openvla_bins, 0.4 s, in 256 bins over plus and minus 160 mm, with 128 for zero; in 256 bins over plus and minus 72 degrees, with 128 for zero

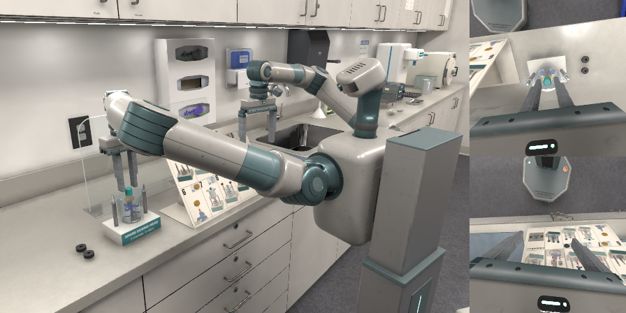R 84 -52 1276, 0 94 34, -79 20 -57, 128. L -335 89 1079, 0 94 33, -64 26 -72, 34. Base. Camera 615, 0 -94 -34

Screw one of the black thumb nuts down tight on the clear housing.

128 128 128 128 128 128 255 108 123 91 128 128 128 73 128 128 128
